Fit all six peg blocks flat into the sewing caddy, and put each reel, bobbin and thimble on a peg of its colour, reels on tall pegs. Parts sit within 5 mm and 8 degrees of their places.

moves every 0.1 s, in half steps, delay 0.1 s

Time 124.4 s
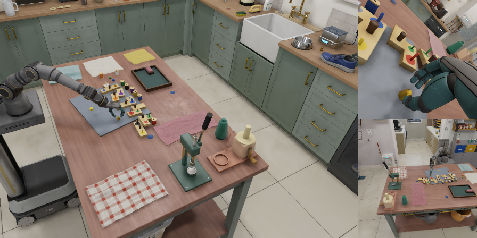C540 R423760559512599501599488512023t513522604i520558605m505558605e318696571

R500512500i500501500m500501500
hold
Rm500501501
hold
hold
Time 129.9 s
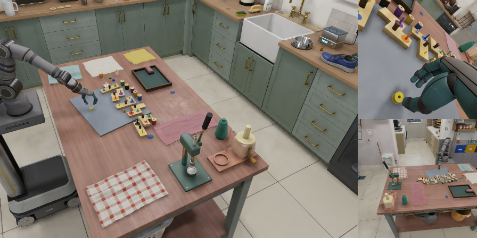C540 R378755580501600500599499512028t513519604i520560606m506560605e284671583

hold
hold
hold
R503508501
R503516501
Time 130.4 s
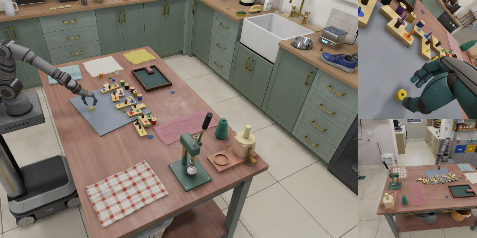C540 R378756580500600500599500512028t513519604i520560606m506560605e284671583

R502530499
R502536499
R502534499
R502526499
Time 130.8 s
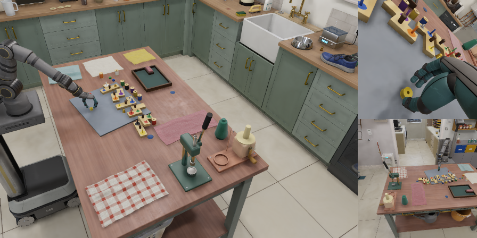C540 R378761580500600500599500512028t513519604i520560606m506560605e287672582

hold
R500506500
hold
hold
R500502500t500504500i500494499m500495500
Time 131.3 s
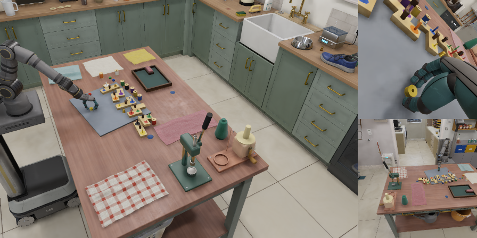C540 R378764580500600500599500512028t513519604i520560606m506560605e289672582

R501504502
Rt500504500i500495500m500495500
R503502501t500504500i500497500m500496500
hold
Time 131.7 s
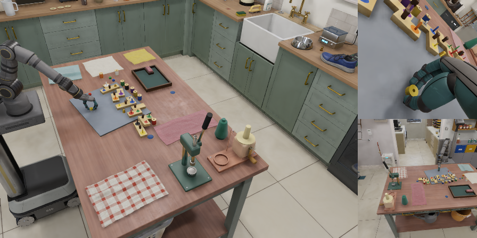C540 R378764580500600500599500512019t513523604i520554605m506555605e289672582

Rt500501500i500499500m500499500
Rt500506499i500497500m500497499
hold
Ri500497499m500496499
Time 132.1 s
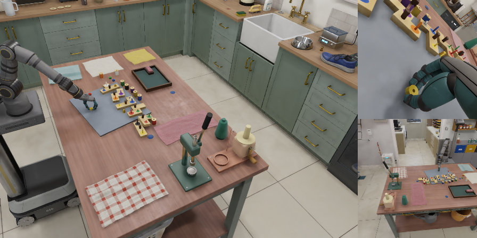C540 R378764580500600500599500512015t513525604i520552605m506553605e289672582

Rt500506499i499497499
Rm499496499
R500500500
R500490500
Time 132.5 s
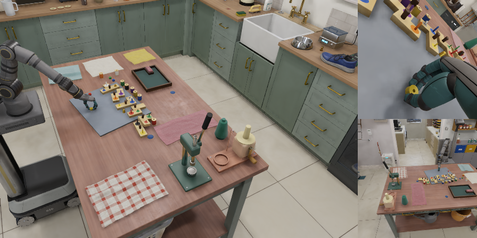C540 R378764580500600500599500512014t513526604i520551605m505553605e289672582

R501474502
R505450507
R508436518500498500500
R519436546
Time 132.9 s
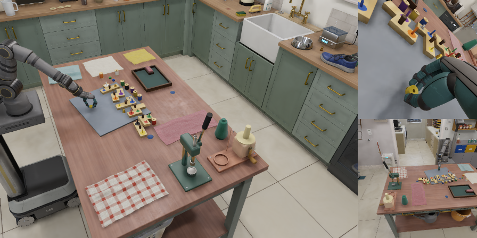C540 R379759581500600500599500512014t513525604i519551605m505552605e287672582

R531448576501496502500
R541470600500494500500
R543488610500492500500
R545498613500492500500
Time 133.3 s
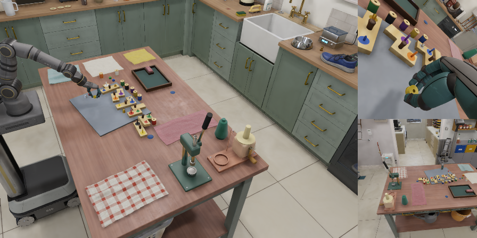C540 R384750595500600500599500515014t513525604i519551605m505552605e286671586

R545500613500494500500
R545500613500494500500
R543500614500494500500
R544500612502494499500
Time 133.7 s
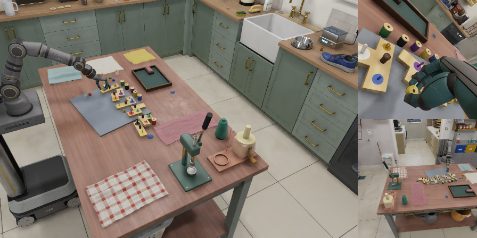C540 R392750616499600500598501520014t513525604i519551605m505552605e294675593

R544500612502494499500
R544500612502492499500
R543500614499492498500
R544500612499492498500
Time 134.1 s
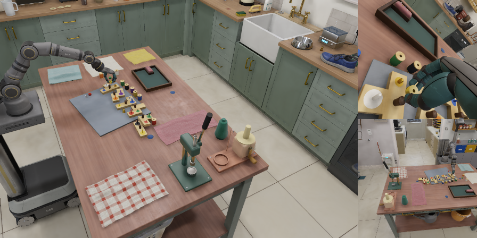C540 R400750637499600500597501524014t513525604i519551605m505552605e303682602

R544502612
R542518606502494499500
R537538595502494499500
R528558567
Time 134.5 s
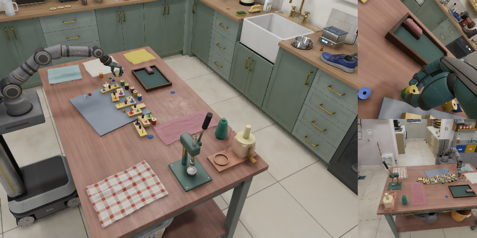C540 R407752658499600499596501528014t513525604i519551605m505552605e312696612

R516568539t499506498
R506558515501498497500
R503542503
R502526499
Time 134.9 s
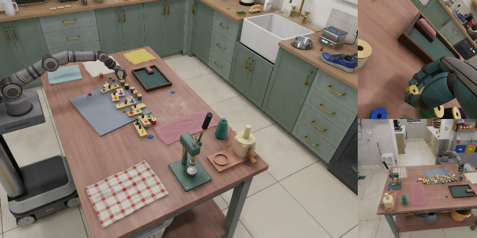C540 R410764665499600499596501529013t512526604i519551605m505552605e318710617

R502518499
hold
hold
hold
